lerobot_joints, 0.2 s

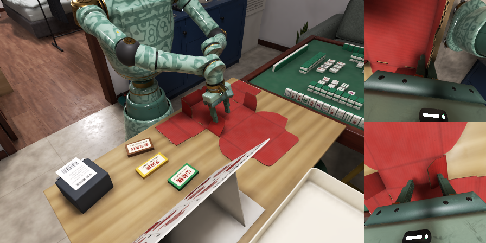R joints 86 8 -94 57 100 -79 77, 622 -37 836, 19 10 -98, -4 -99 -11, 60. L joints 50 19 -56 100 96 -135 17, 449 89 812, 0 0 -100, -100 5 0, 3. Torso joints 297. Base. Camera 1080 -636 1442, -58 49 -65, 68 73 -5
{"right_j1.pos": 85.8, "right_j2.pos": 7.9, "right_j3.pos": -94.0, "right_j4.pos": 56.7, "right_j5.pos": 99.8, "right_j6.pos": -78.8, "right_j7.pos": 76.6, "right_grip.pos": 55, "left_j1.pos": 50.0, "left_j2.pos": 19.0, "left_j3.pos": -55.8, "left_j4.pos": 99.5, "left_j5.pos": 95.9, "left_j6.pos": -135.3, "left_j7.pos": 17.1, "left_grip.pos": 2, "t1.pos": 296.7, "forward.pos": 0.0, "left.pos": 0.0, "turn_left.pos": 0.0}

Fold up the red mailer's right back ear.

{"right_j1.pos": 87.3, "right_j2.pos": 10.2, "right_j3.pos": -94.8, "right_j4.pos": 59.2, "right_j5.pos": 100.5, "right_j6.pos": -82.3, "right_j7.pos": 78.5, "right_grip.pos": 33, "left_j1.pos": 50.0, "left_j2.pos": 19.0, "left_j3.pos": -55.6, "left_j4.pos": 99.6, "left_j5.pos": 95.9, "left_j6.pos": -135.2, "left_j7.pos": 16.7, "left_grip.pos": 0, "t1.pos": 296.7, "forward.pos": 0.1, "left.pos": 0.0, "turn_left.pos": 0.0}
